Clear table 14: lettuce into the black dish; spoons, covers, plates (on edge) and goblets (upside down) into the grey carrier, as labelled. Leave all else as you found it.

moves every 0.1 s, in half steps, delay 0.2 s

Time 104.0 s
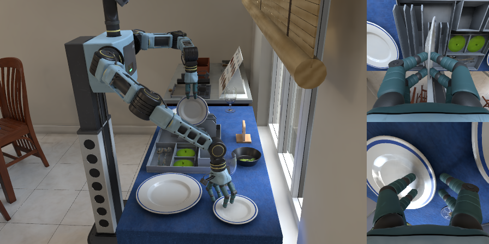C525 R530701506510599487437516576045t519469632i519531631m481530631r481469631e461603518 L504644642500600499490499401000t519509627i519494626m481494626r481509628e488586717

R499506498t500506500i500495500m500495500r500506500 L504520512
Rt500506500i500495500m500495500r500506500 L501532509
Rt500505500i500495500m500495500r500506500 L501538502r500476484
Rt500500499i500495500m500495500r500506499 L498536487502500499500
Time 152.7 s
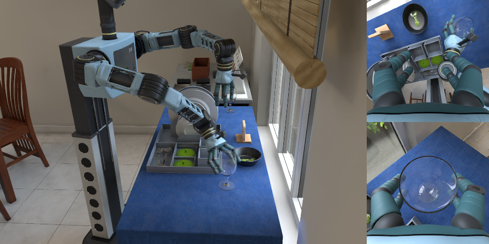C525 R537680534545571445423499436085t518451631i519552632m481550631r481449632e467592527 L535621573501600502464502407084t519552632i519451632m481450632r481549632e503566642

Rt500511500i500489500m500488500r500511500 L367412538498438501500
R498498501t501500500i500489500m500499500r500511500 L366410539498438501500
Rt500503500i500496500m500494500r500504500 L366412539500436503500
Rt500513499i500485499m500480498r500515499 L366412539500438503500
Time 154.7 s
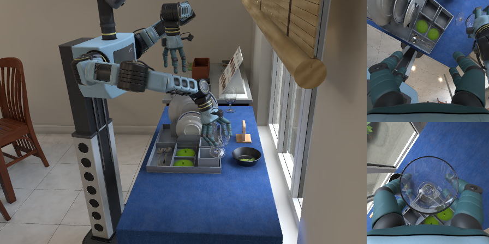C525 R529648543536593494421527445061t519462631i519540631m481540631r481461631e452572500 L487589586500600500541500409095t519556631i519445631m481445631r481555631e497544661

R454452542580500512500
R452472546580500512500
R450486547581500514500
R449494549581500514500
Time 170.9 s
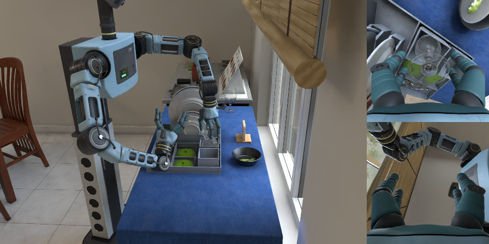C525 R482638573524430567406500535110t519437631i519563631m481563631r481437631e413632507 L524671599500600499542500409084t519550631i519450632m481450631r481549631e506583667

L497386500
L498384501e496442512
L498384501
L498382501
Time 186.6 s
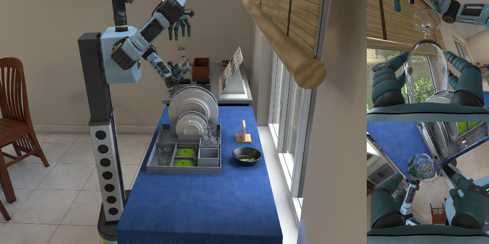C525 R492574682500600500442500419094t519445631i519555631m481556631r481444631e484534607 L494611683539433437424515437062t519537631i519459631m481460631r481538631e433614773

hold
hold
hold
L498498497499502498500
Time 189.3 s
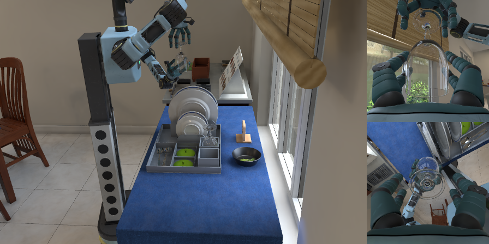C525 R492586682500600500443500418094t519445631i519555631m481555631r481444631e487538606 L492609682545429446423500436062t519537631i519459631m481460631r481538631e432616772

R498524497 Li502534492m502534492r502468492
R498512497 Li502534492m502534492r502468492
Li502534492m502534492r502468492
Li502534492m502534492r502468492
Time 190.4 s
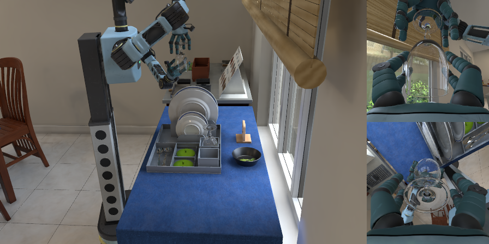C525 R492591682500600500443500418083t519451631i519550631m481551631r481449631e488540605 L492609682545429446423500436062t519537631i519459631m481460631r481538631e432616772

Rt500511500i500488500m500488500r500511500 Li502534492m502534492r502468492
Rt500512500i500488500m500488500r500511500 Li502534492m502534492r502468492
Rt500512500i500488500m500488500r500511500 Li502534492m502534492r502468492
Rt500512500i500488500m500488500r500512500 Li502534492m502534492r502468492
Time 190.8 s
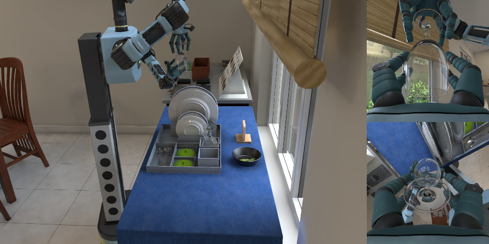C525 R492591682500600500443500418055t519465631i519536631m481537631r481462631e488540605 L492609682545429446423500436062t519537631i519459631m481460631r481538631e432616772

Rt500513500i500488500m500488500r500512500 Li502534492m502534492r502468492
Rt500506500i500490500m500489500r500513500 Li502534492m502534492r502468492
Rt500505500i500495500m500494500r500506500 Li502534492m502534492r502468492
Rt500500499i500496500m500495500r500506500 Li502534492m502534492r502468492
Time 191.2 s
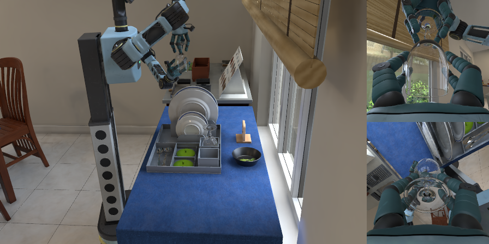C525 R492591682500600500443500418026t519480632i519522631m481523631r481475632e488540605 L492609682545429446423500436062t519538631i519459631m481460631r481538631e432616772

Rt500505498i500495498m500495498r500505498 Li502534492m502534492r502468492
Rt500508497i500491496m500491496r500509496 Li502534492m502534492r502468492
Rt500506499i500494498m500495498r500505498 Li502534492m502534492r502468492
Rm500496499r500504499 Li502534492m502534492r502468492
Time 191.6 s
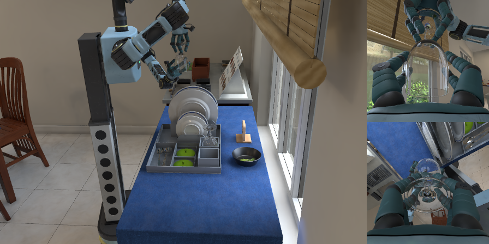C525 R492591682500600500443500418017t519483630i519517630m481516631r481483631e488540605 L492609682545429446423500436062t519538631i519459631m481460631r481538631e432616772

Rt500502500i500497500 Li502534492m502534492r502468492
Li502534492m502534492r502468492
Ri500498500r500501500 Li502534492m502534492r502468492
Rt500501500i500500501m500502500r500498500 Li502534492m502534492r502468492
Ri500501500 Li502534492m502534492r502468492
Rm500502501r500498501 Li502534492m502534492r502468492
Rt500500501i500501500m500502501r500498501 Li502534492m502534492r502468492
Lt499489499i501518498m501518498r501483498
Lt500499500i500499500m500499500r500499500
Rt500501499m500501500r500498500 Lt500502500i500498500m500498500r500502500
Rt500500499i500501500m500502500 Lt500504500i500496500m500496500r500504500
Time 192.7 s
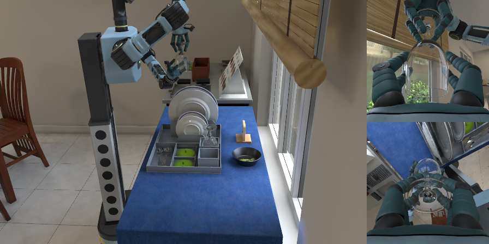C525 R492591682500600500443500418016t519484631i519516630m481515630r481484630e488540605 L492609682545429446423500436064t519539631i519459631m481459631r481539631e432616772

Lt500511500i500490500m500491500r500510500
Rt500501500i500499500m500500501 Lt500525499i500478499m500477499r500524499
Rt500503499i500494498m500495499r500504499 Lt500520500i500482500m500482500r500521500
Rt500505498i500491497m500492497r500507498 Lr500513500
Rt500504499i500493498 Li500497500m500497500
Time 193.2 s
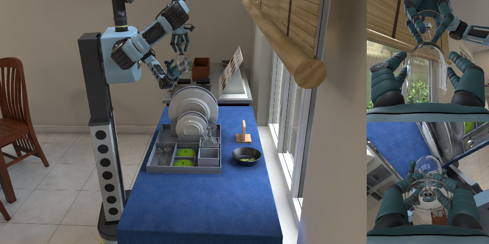C525 R492591682500600500443500418016t519484631i519517630m481517631r481483630e488540605 L492609682545429446423500436097t519557631i519444631m481443632r481555632e432616772

Ri500497500m500496499r500503500
Rt500501500i500500501m500499500r500501500 L496504501
Ri500502501m500502501r500499501 L489510505
L482522516
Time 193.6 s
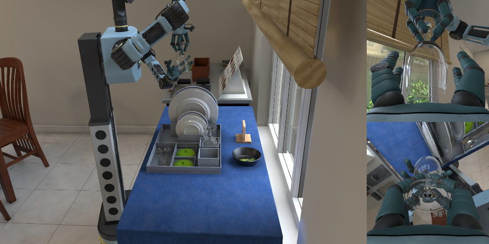C525 R492591682500600500443500418009t519487630i519512629m481512628r481487629e488540605 L492609682545429446423500436110t519563631i519437631m481437631r481563632e432616772

Rt500500501r500499500 L472540530
Ri500501500m500501500r500499500 L464554540
Rt500499501m500501501r500498501 L457562547
Rm500501501 L460558543
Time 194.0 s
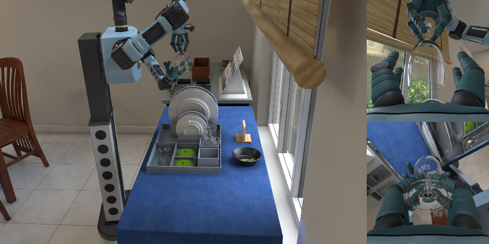C525 R492591682500600500443500418013t519486630i519515630m481514630r481485630e488540605 L489613685545429446423500436110t519563631i519437631m481437631r481563632e430615773

Ri500500501m500501501 L467546533
Rr500499500 L478530521
L487516509
Rt500499500
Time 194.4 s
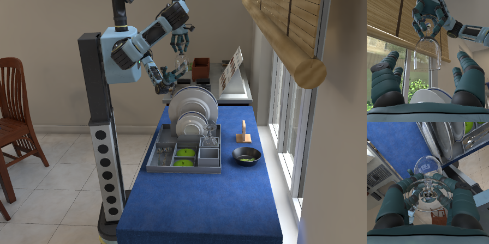C525 R492591682500600500443500418016t519485631i519517631m481517631r481483631e488540605 L483621692545429446423500436110t519563631i519437631m481437631r481563632e427614774

Ri500500499r500499500
hold
hold
hold
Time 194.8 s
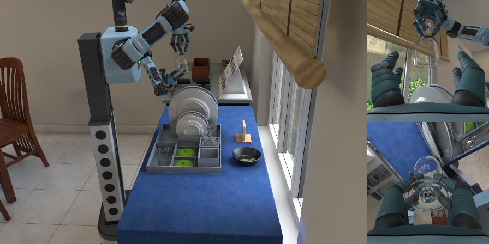C525 R492591682500600500443500418017t519484631i519517631m481517631r481483631e488540605 L483623693545429446423500436110t519563631i519437631m481437631r481563632e427615774

Rt500501500
Ri500499500
Ri500498500m500499499r500501500 L499500496
Ri500499500
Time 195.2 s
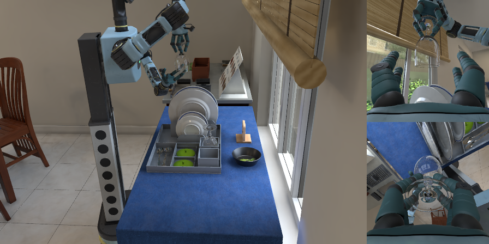C525 R492591682500600500443500418017t519484631i519518630m481517631r481482631e488540605 L483623693545429446423500436110t519563631i519437631m481437631r481563632e427615774

hold
Rr500499500
hold
Rm500501500
hold
R498498494
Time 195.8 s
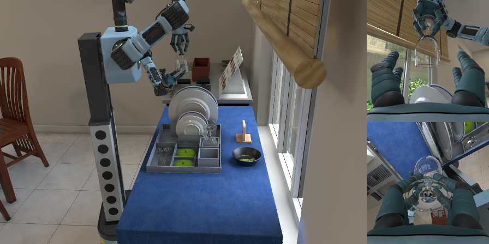C525 R492591682500600500443500418017t519484631i519517630m481516630r481482631e488540605 L483623692545429446423500436110t519563631i519437631m481437631r481563632e427615774

R503498476500502500500
R509498450t500501499m500499500r500501500
R520498410500506500500m500498500
R529498374500506500500e496504383
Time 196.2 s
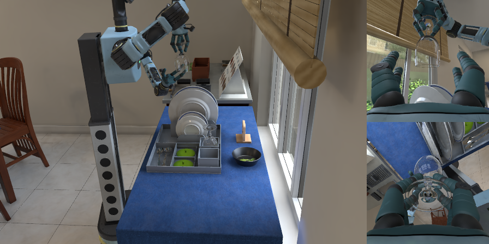C525 R492591680500600500442500418017t519484631i519517630m481517630r481482631e489540602 L483623693545429446423500436110t519563631i519437631m481437631r481563632e427615774

R536498350500508500500t500502499i500497499m500496499r500503499e486512363
R539498337500508500500t500503499i500496499m500496499r500504499e477518357
R540498335498508501500i500495499m500495499r500505499
R540496335498508501500m500496499
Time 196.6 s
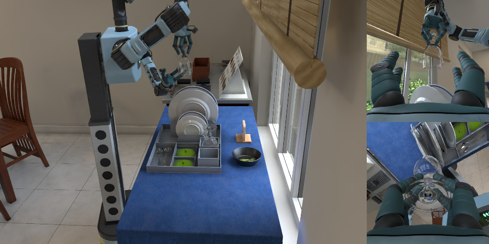C525 R497591662500600501440501420015t519485630i519516630m481516630r481483630e488541583 L483623692545429446423500436110t519563631i519437631m481437631r481563632e427615774

R540498335497508500500i500499500m500498499r500502499
R539498333497508500500t500501500i500501500m500499500r500499500
R539498333497508500500t500500501m500501500r500498500
R539498333497508500500i500502501e432550401
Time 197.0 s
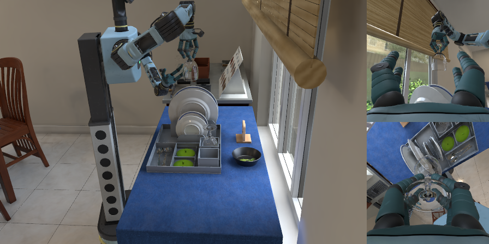C525 R504591637500600501436501423012t519486630i519514630m481514629r481485630e481548561 L483623692545429446423500436110t519563631i519437631m481437631r481563632e427615774

R538500336497508500500m500502500e432548414
R538502339497508500500t500500499r500499501
R536516350497508500500m500501501
R532534362497508500500
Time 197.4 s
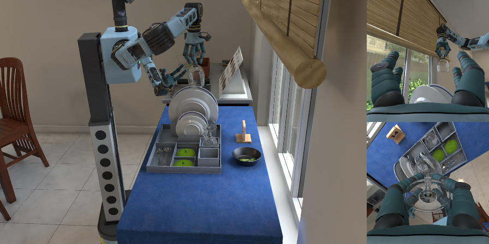C525 R511591612500600501433501426015t519485631i519517631m481516630r481483630e470556546 L483623692545429446423500436110t519563631i519437631m481437631r481563632e427615774

R528560380497508500500t500501500i500498499m500498500r500501499
R523586401497508500500t500502500i500495498m500494498r500505498
R516614422497508500500t500503500i500494498
R512636440497508500500t500502500i500496499r500503499
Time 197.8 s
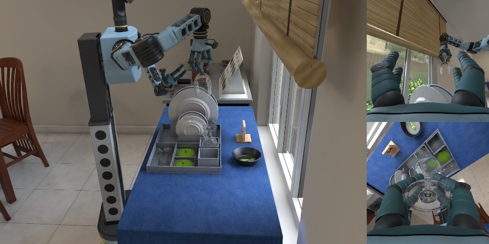C525 R516597591500600501430501429015t519485630i519516631m481516631r481483631e462565538 L483623692545429446423500436110t519563631i519437631m481437631r481563632e427615774

R510650451497508500500t500501500i500500501m500499500r500500501
R509656457499508498500i500502501m500501501r500498501
R507660458499506498500t500499500m500502501
R507660461499506498500i500501500
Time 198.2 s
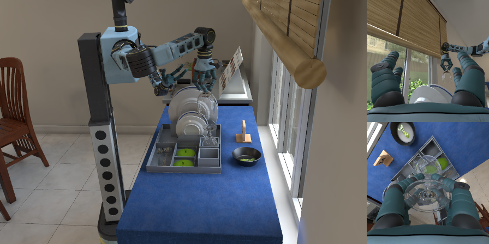C525 R519618581499600501427500432012t519486630i519514630m481514630r481485630e458573535 L483623692545429446423500436110t519563631i519437631m481437631r481563632e427615774

R506652464499506498500i500501500m500501500r500499500e497522500
R505640469499506498500e505516504
R502608479m500501500r500499500e511512505
R499576488e508508504
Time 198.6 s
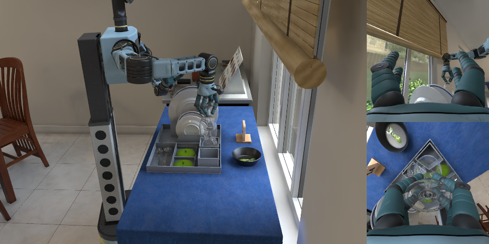C525 R520643575499600501424500435016t519485631i519517631m481516630r481483631e457577534 L483623692545429446423500436110t519563631i519437631m481437631r481563632e427615774

R499542496i500499500m500499500r500501500e507504503
Rt500501500i500498499m500497499e504500502
Ri500497499r500502499
hold
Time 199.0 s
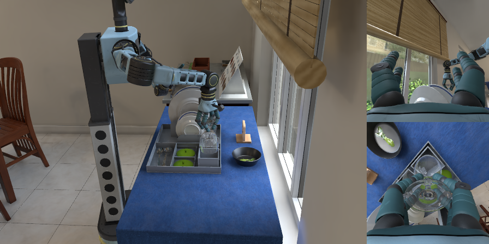C525 R521655573499600500423500436016t519485631i519517631m481517631r481483631e458578535 L483623692545429446423500436110t519563631i519437631m481437631r481563632e427615774

Ri500500501m500499500r500501500
Ri500501500r500499500
Rm500501501
Ri500501500m500501500
R497496502t500499500
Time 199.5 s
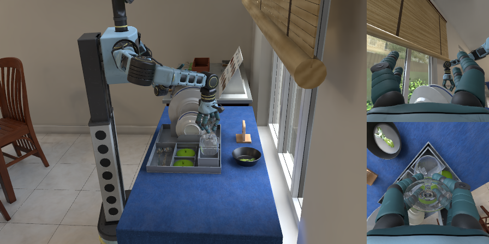C525 R521656573500600500423500436015t519485631i519516631m481516630r481483630e458578535 L483623692545429446423500436110t519563631i519437631m481437631r481563632e427615774

R496496505
Rt500501500i500499500m500499500
R498496504t500503500i500496499m500496499r500503500
hold
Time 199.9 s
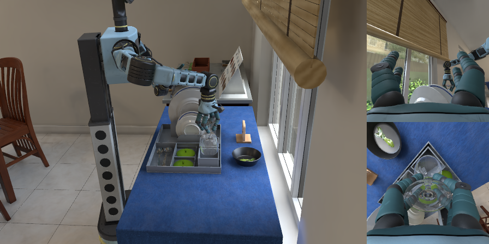C525 R521656573500600500423500436017t519484631i519517631m481517630r481483630e458578535 L483623692545429446423500436110t519563631i519437631m481437631r481563632e427615774

Rt500502499r500503499
hold
Ri500500501m500499500r500501500
R497498500t500499500i500501500m500501500r500499500
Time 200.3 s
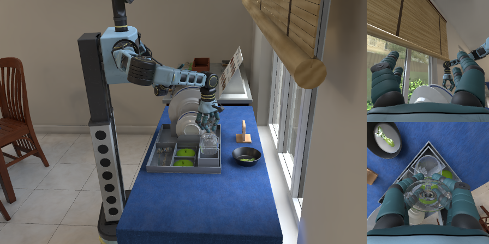C525 R521655573500600500423500436013t519486631i519515630m481515630r481485630e458578535 L483623692545429446423500436110t519563631i519437631m481437631r481563632e427615774

R499502498r500498501
R499512496i500501500
R501528494i500499500m500499500
R499544496t500502500i500497499m500497499r500502499
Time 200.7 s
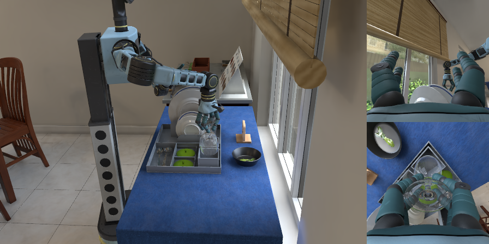C525 R521656573500600500423500436015t519485630i519516630m481516630r481483630e458578535 L483623692545429446423500436110t519563631i519437631m481437631r481563632e427615774

R500556497m500496499r500503499
R499564498m500497499
R497566500t500501500i500500501m500499500r500501500
R497562500t500499500m500501500r500499500
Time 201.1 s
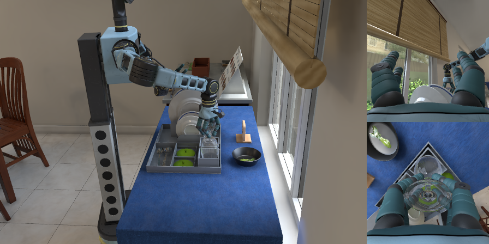C525 R521664572499600500423500436012t519486631i519515630m481514630r481484630e461579536 L483623692545429446423500436110t519563631i519437631m481437631r481563632e427615774

R496552501i500501500
R497538500i500501500m500501501
R498524501
R498514501t500501500i500499500
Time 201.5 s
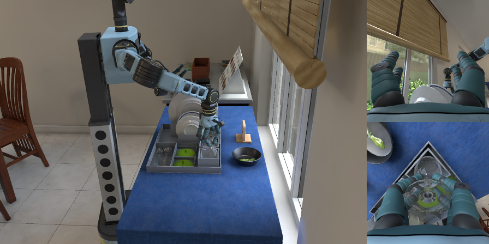C525 R521673572499600500423500436015t519485631i519516631m481516630r481483630e464581538 L483623692545429446423500436110t519563631i519437631m481437631r481563632e427615774

R498506501499502498500m500498500
Rm500498499
Ri500500499m500499499
Ri500501500
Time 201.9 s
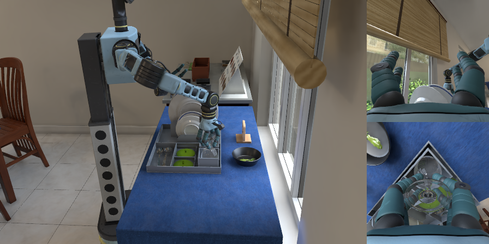C525 R521675572500600500423500436015t519485631i519516631m481516631r481483630e465581538 L483623692545429446423500436110t519563631i519437631m481437631r481563632e427615774

Rm500501500
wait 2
Rm500499500
Rt500498500i500502500m500501500r500498500
Rt500495500i500504500m500504500r500496500
Rt500488500i500510500m500510500r500490500
Rt500475499i500521500m500524500r500478501
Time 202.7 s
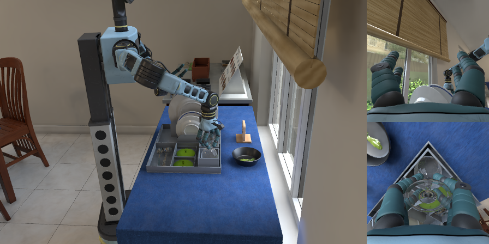C525 R521676572500600500423500436018t519484631i519518631m481517630r481482630e465581538 L483623692545429446423500436110t519563631i519437631m481437631r481563632e427615774

Rt500469500i500530500m500531501r500469501
Rt500478500i500526499m500524500r500477500
Ri500515500r500486500
Ri500505500
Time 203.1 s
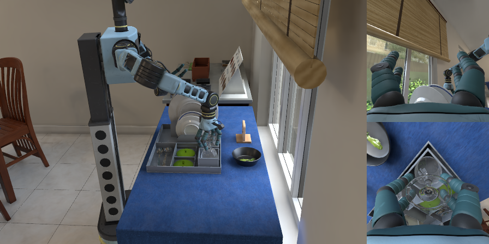C525 R521675572500600500423500436069t519456631i519541632m481541632r481459632e465581538 L483623692545429446423500436110t519563631i519437631m481437631r481563632e427615774

Rm500502500
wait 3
R498492501
R498482501
R498460501
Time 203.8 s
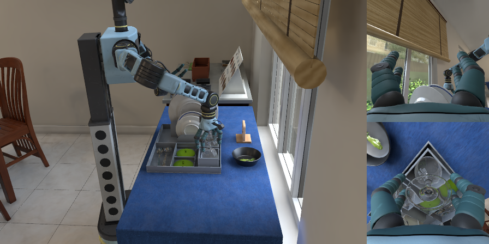C525 R521675572500600500423500436084t519450631i519550631m481550631r481450631e465581538 L483623692545429446423500436110t519563631i519437631m481437631r481563632e427615774

R497432500
R495410493
R488396479
R476394456
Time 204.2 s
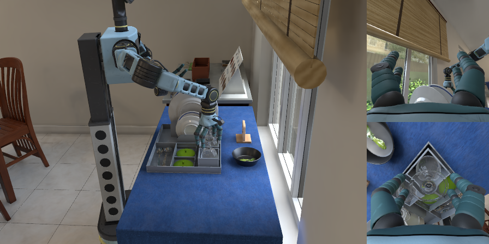C525 R521669572500600500423500436084t519450631i519550631m481550631r481450631e463580537 L483623692545429446423500436110t519563631i519437631m481437631r481563632e427615774

R461396425
R449402401
R444408386
R444422390
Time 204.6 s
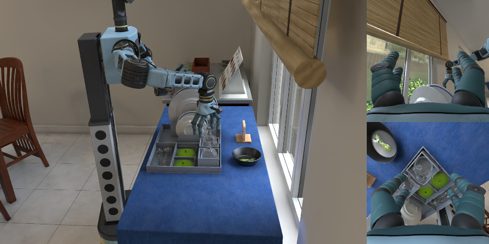C525 R517651563501600500423501436084t519450631i519550631m481550631r481450631e448580532 L483623692545429446423500436110t519563631i519437631m481437631r481563632e427615774

R454440410
R469460439
R481476467
hold
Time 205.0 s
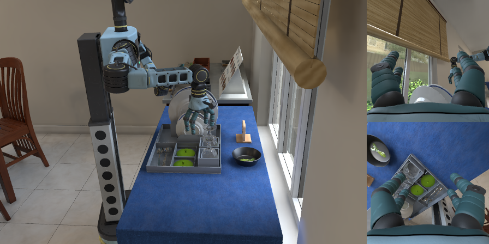C525 R510640548501600500423501436084t519450631i519550631m481550631r481450631e435582530 L483623692545429446423500436110t519563631i519437631m481437631r481563632e427615774

hold
hold
R497498500
hold
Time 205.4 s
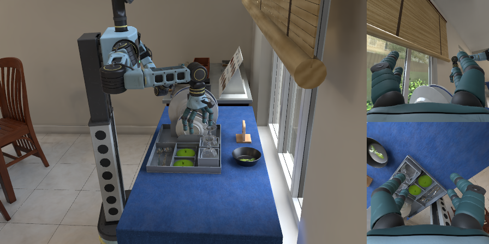C525 R509639546500600500423500436084t519450631i519550631m481550631r481450631e434582530 L483623692545429446423500436110t519563631i519437631m481437631r481563632e427615774

hold
hold
hold
hold
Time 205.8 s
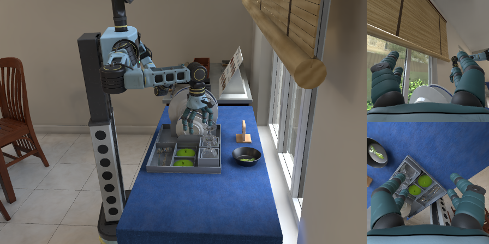C525 R509639546500600500423500436084t519450631i519550631m481550631r481450631e434582530 L483623692545429446423500436110t519563631i519437631m481437631r481563632e427615774

hold
hold
hold
hold
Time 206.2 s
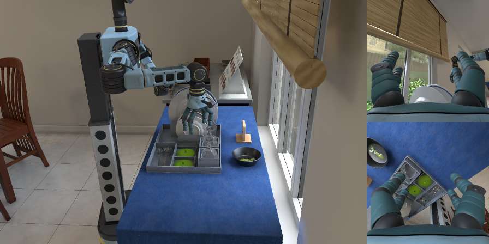C525 R509639546500600500423500436084t519450631i519550631m481550631r481450631e434582530 L483623692545429446423500436110t519563631i519437631m481437631r481563632e427615774

done
